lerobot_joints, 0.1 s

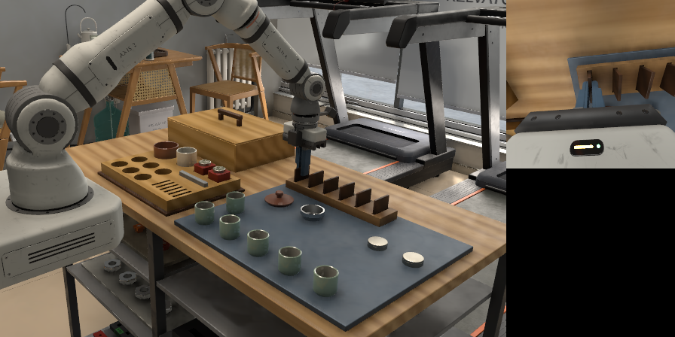R joints 12 49 83 0 47 -10, 672 -127 59, 0 0 -100, -4 -100 0, 5. Torso joints 505. Base. Camera -321 -987 554, 64 68 -35, 73 -68 2
{"j1.pos": 11.8, "j2.pos": 49.4, "j3.pos": 83.4, "j4.pos": 0.1, "j5.pos": 47.2, "j6.pos": -9.7, "grip.pos": 4, "t1.pos": 504.5, "forward.pos": 0.0, "left.pos": 0.0, "turn_left.pos": 0.0}

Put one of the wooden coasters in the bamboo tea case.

{"j1.pos": 11.8, "j2.pos": 48.6, "j3.pos": 83.4, "j4.pos": 0.1, "j5.pos": 48.0, "j6.pos": -9.7, "grip.pos": 0, "t1.pos": 504.6, "forward.pos": 0.0, "left.pos": 0.0, "turn_left.pos": 0.0}
